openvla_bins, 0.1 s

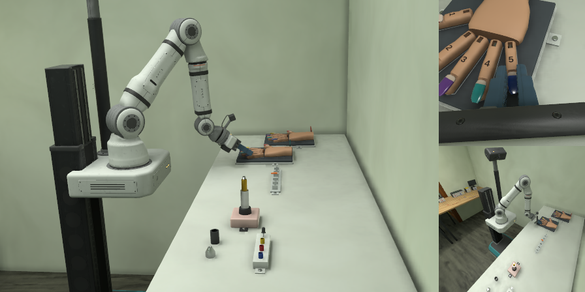R 121 24 2038, 81 47 34, 26 22 -94, 11. Base. Camera 581, -4 -97 -25

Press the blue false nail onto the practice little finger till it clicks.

128 126 128 128 128 128 1 128 128 128
